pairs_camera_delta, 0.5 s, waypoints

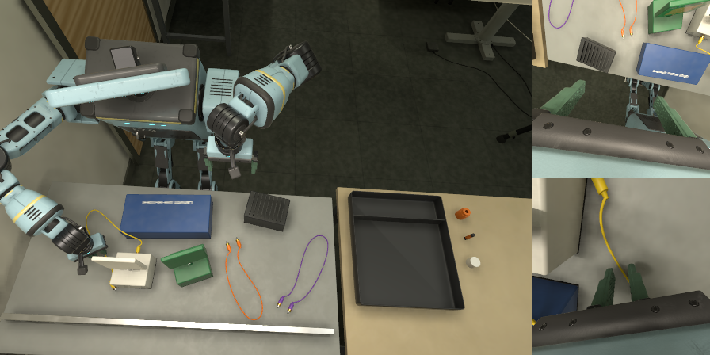R -604 276 1160, -4 43 90, -88 40 -24, 22. L -96 -28 899, -5 44 90, -100 -6 -3, 110. Base. Camera 1234, 5 -43 -90

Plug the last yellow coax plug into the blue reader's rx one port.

R: position x=+2 y=+13 z=+31 rotation rx=+0.1 ry=-1.1 rz=-2.3 | L: position x=+0 y=+0 z=+0 | base forward=+0 left=+0 turn_left=+0.0
